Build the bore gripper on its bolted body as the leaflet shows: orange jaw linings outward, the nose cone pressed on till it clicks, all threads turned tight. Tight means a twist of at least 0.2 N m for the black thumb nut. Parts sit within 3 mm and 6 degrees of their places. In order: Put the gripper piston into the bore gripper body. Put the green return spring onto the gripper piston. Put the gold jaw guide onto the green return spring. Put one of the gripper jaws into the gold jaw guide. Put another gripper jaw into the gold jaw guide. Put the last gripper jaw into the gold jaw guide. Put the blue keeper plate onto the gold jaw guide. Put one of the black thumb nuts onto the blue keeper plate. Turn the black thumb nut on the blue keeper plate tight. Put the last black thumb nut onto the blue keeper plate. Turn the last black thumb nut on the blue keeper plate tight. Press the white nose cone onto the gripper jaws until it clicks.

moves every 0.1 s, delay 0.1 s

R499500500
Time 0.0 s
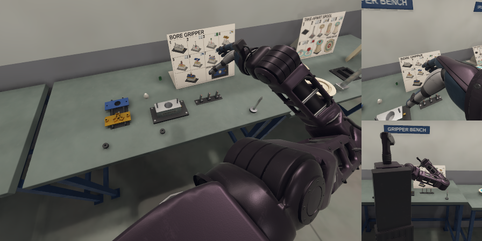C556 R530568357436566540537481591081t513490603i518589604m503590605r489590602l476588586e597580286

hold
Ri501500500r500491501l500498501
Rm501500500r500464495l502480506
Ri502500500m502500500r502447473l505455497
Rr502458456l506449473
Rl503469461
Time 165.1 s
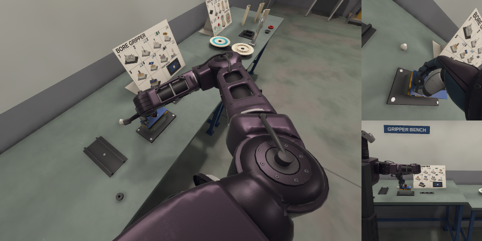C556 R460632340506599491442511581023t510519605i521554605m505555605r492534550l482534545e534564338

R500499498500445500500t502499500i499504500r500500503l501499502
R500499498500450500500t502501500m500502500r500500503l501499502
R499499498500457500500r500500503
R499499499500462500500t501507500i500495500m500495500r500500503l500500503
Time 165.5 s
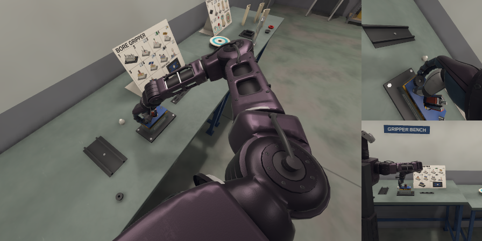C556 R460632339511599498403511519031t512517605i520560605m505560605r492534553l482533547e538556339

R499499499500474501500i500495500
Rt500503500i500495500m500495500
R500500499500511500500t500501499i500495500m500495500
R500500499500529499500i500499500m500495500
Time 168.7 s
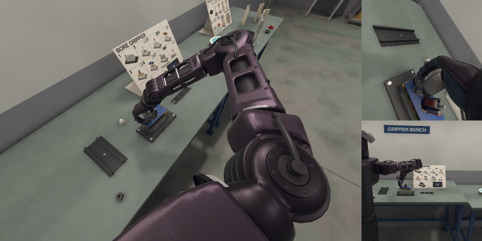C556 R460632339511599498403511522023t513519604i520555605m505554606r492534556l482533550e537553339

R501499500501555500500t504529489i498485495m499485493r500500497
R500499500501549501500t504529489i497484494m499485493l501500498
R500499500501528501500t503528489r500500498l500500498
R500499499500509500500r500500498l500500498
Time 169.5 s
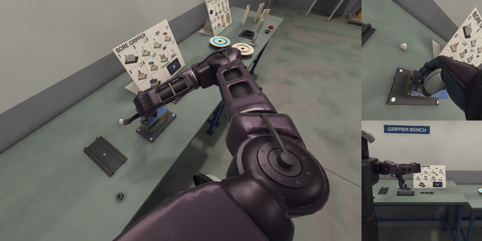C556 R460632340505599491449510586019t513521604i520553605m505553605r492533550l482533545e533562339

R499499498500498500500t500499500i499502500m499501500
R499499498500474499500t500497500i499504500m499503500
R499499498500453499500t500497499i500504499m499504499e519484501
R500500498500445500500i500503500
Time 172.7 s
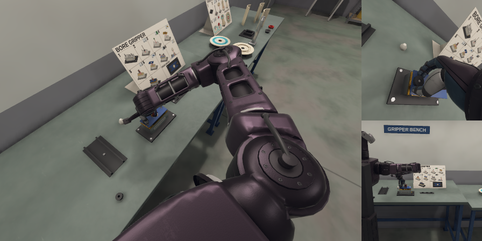C556 R460631340505599491448510585029t513517605i520558605m506559606r492533552l482533546e532561339

R499499498500464500500t500501500r500500502l500500502
R500499498500460500500
R500500499500468500500r500500502l501500501
R499499500500484501500l501500501
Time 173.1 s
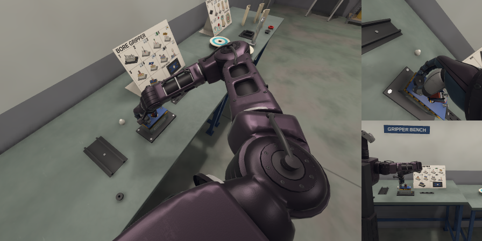C556 R460632339509599495414511549029t513518605i520560605m506560605r492533554l481533548e537558339

hold
Rl500500501
Rt500502500i500496500m500494500
hold
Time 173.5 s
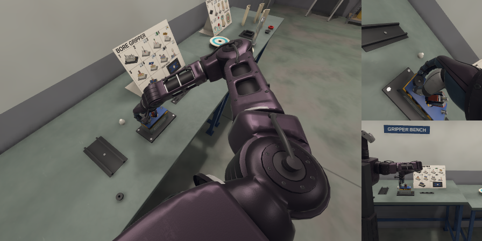C556 R460632340509599495410510542029t513518605i520559605m506560605r492533555l482533550e538557339

Ri500496500m500494500
Ri500496500m500494499
Ri500496500m500499499
Ri500496500
Rt500508499i500498500m499496499
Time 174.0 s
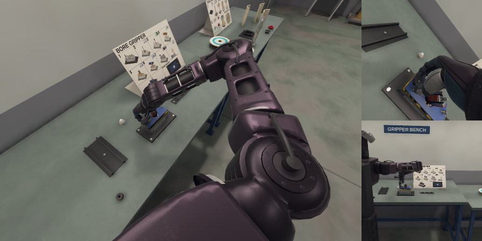C556 R460632340509599495410510542023t513518605i520554605m506554605r492533555l482533550e538557339

Rt502521494i499493497m499490496r500501498l500500499
Rt502526491i498490496m499488495r500500497l501500498
Ri498489496
R499499498500504500500t503525492i498488496m500487495r500500498l501500498
R499499499500512499500r500500498l500500498
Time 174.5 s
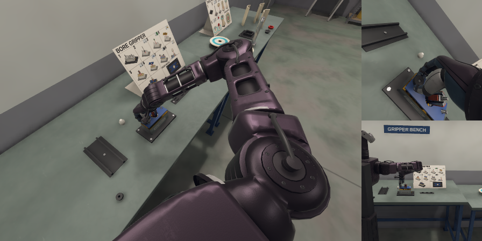C556 R460632340509599495410510543019t512521604i520553605m505553605r492534553l482533548e538557339

R500499499500518499500t504526491m499486494r500500498
R500499498501520500500t505528489i498487495r500500498l500500498e495505500
R500499498501521500500t505530488i498486495m499485493r500500498
R500499499500521500500t505532487i498485494m500484492r500500498l500501498
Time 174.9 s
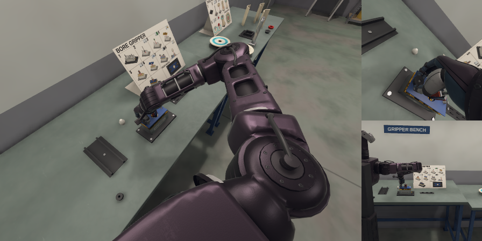C556 R460632340508599494424510564019t512521605i520553605m505552605r492534550l482533546e537559339

R500499499500520500500t505533486r500501498
R500499498500520500500l500501498
R499499497500516500500t503518495i498493498m497491497l500500499
Rt501500500i499500500m499500500r500499501l500499501
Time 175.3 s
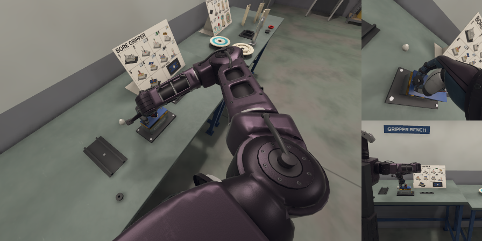C556 R460632340505600492446510583019t510521604i521552605m509553605r492534548l482534544e533562339

Rt502498500i500503500m499502500l500500501
Rt502496500i500504500m500503500l500500501
Rt502496500i500506500m499507499r500500502l500500501
Rt502497500m499507499
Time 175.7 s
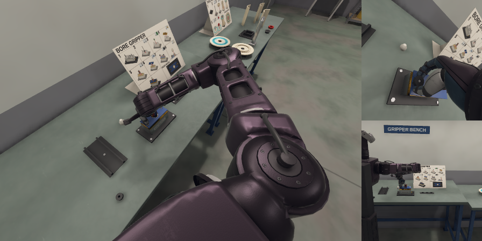C556 R460632340505599491449510585026t511517605i521555605m508556606r492533549l482534545e532563339

R500500499t501501500m498504500r500501504l500500501
Rm498500500r500500503l500500501
R500500499500493500500i499501500r500500503l501498503e504494501
R499499499500481500500
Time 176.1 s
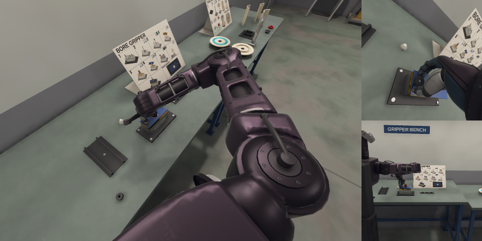C556 R460632340505599491448510585030t513517605i521559605m506561605r492534553l482534546e532562339

R499499499500471499500t500501500r500500502l501499502
R500499499500468500500l500500501
R500499498500475500500
R500499499500488500500l500500501
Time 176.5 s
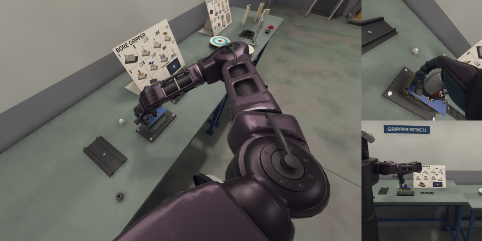C556 R460631340509599494419510558030t513518605i520560605m505560605r492533555l482532549e536559339

hold
Rl500501501
Rt500505500i500496500m500496500
hold
Rt500501500i500496500m500495500
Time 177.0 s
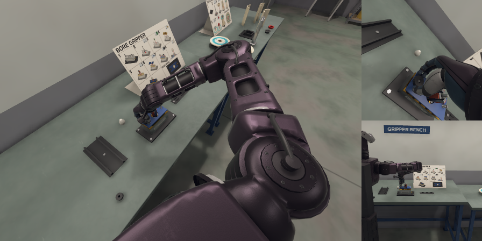C556 R460631340509599494416511553028t513519605i520559605m505559605r492533555l482533550e537558339

Ri500496500m500495500
R499500499i500496500m500495500
Ri500495500m500501500
Rt500503500i501500500m500499500
